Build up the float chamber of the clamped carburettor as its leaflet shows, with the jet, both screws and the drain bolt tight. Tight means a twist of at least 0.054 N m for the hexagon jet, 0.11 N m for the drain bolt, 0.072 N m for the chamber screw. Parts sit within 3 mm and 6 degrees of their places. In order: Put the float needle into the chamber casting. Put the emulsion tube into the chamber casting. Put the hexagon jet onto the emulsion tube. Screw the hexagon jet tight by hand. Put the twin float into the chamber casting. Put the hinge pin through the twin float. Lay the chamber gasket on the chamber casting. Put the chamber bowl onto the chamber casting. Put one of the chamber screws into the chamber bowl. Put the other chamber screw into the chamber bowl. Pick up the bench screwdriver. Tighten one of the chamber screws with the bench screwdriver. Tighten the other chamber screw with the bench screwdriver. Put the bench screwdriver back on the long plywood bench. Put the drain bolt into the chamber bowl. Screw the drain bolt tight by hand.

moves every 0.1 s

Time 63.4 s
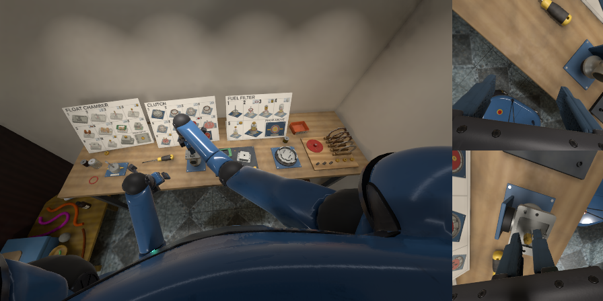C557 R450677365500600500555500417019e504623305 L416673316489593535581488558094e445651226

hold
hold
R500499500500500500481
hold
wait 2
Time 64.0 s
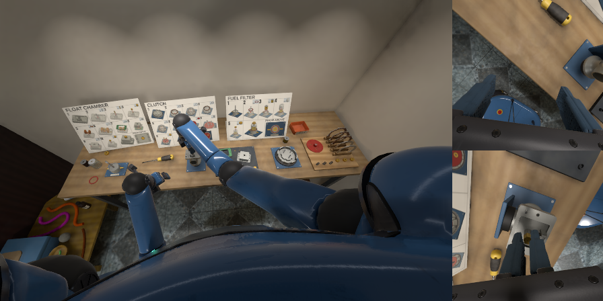C557 R450677365500600500556500417011e504623305 L416673316489593536581488558094e445651226

hold
hold
R500500500501504500500
R500500500501522500500
R500500500500542500500
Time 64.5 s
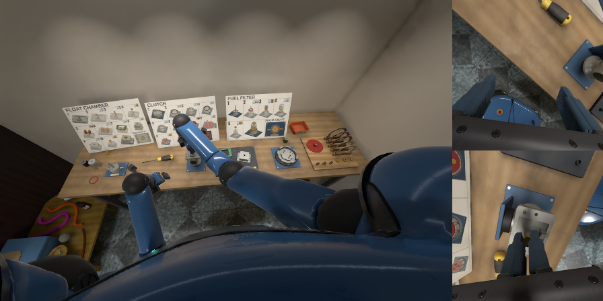C557 R450677365500600501544500410011e504623305 L416673316489593536581488558094e445651226

R500500500500551500500
R500500500500553500500
R500500500500553501500
R500500500500553501500
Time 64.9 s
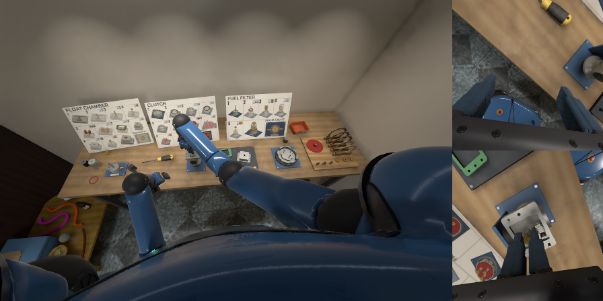C557 R450677365500600501467501406011e504623305 L416673316489593536581488558094e445651226

R500500500500553500500
R500500500500553500500
R500500500500553500500
R500500500500553501500
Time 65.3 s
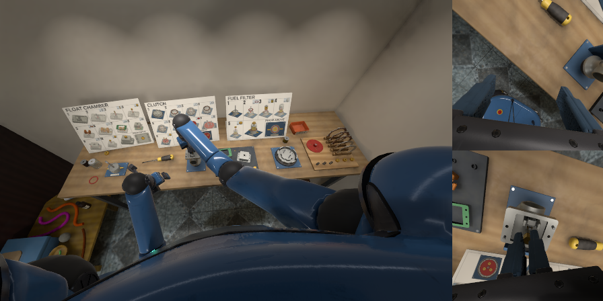C557 R450677365500600501409501459011e504623305 L416673316489593536581488558094e445651226

R500500500500553501500
R500500500500553500500
R500500500500553500500
R500500500500553500500
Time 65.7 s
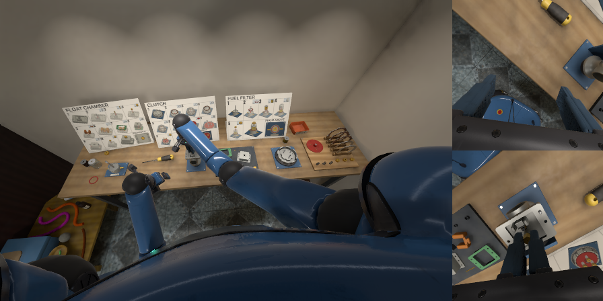C557 R450677365500600500407500537011e504623305 L416673316489593536581488558094e445651226

R500500500500553501500
R500500500500551501500
R500500500500539500500
R500500500500526500500
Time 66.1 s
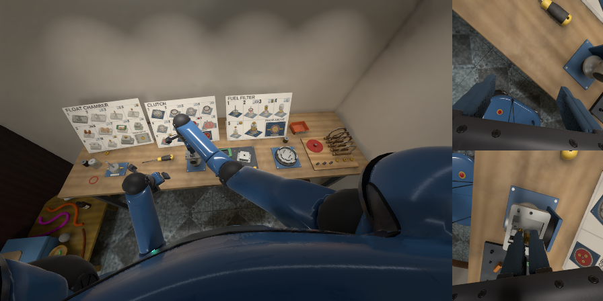C557 R450677365500600500454500589011e504623305 L416673316489593536581488558094e445651226

R500500500500520500500
R500500500500519500500
R500500500500519500500
R500500500500518500500
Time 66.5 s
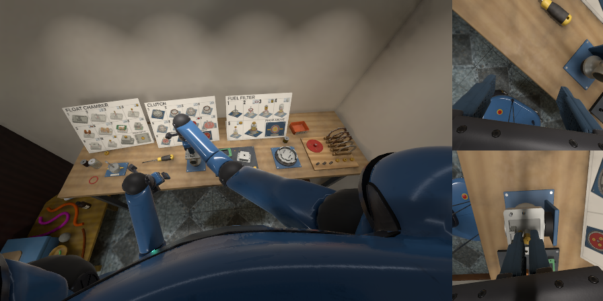C557 R450677365500600500482500598011e504623305 L416673316489593536581488558094e445651226

R500500500500511500500
R500500500500504500500
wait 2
R500500500500501500514
R500500500500501500507
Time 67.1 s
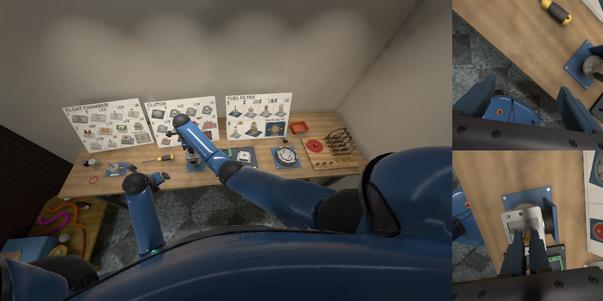C557 R450677365500600500492500600012e504623305 L416673316489593536581488558094e445651226

hold
hold
hold
hold
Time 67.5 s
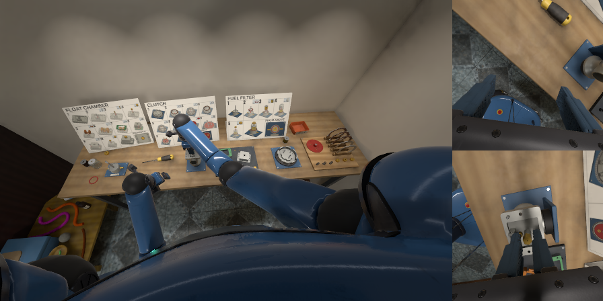C557 R450678365500600500493500600019e504623305 L416673316489593535581488558094e445651225

hold
hold
R503489499501501501500
R507481499503503502504
R515486500506506505500
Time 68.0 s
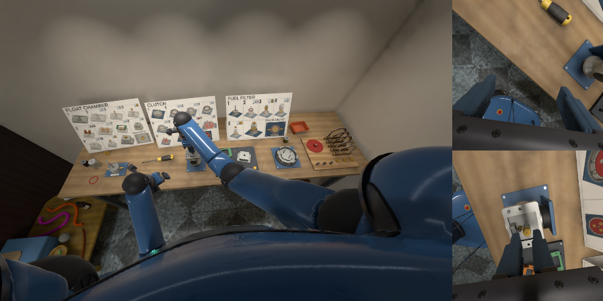C557 R452673364499600502495498600019e505625304 L417673316489593535581488558094e445651225

R524496501508508508516
R532504501510509509500
R537509500511509509523
R542514498509509506500
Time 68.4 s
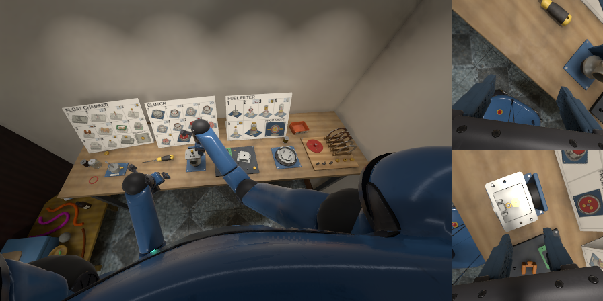C557 R466675365486597520511482598048e519638293 L416673316489593535581488558094e445651226

R545518497505509503510
R546522497499509499500
R546525496493509495500
R542526494489508493500
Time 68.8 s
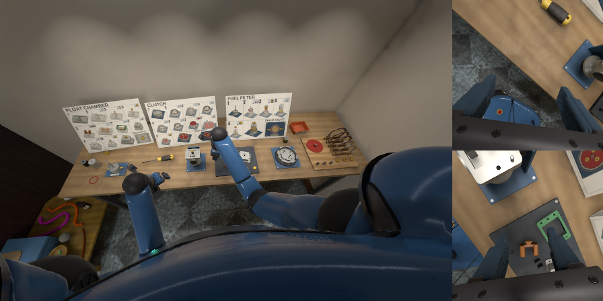C557 R487684363492598517523485596058e530645286 L416673316489593536581487558094e445651226

R537526494487508492500
R532527495488508492500
R527527496490507494500
R517524497494505497500
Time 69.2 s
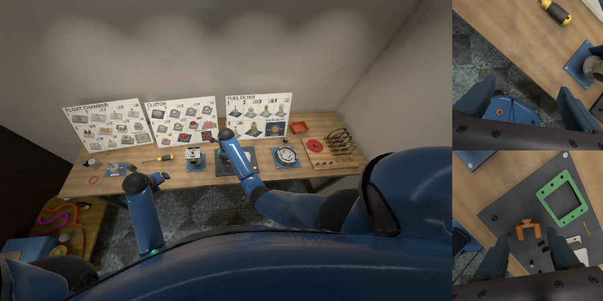C557 R500697361502600500533499594058e532644288 L416673316489593535581488558094e445651225

R509518498497504498500
R504510499
hold
hold
hold
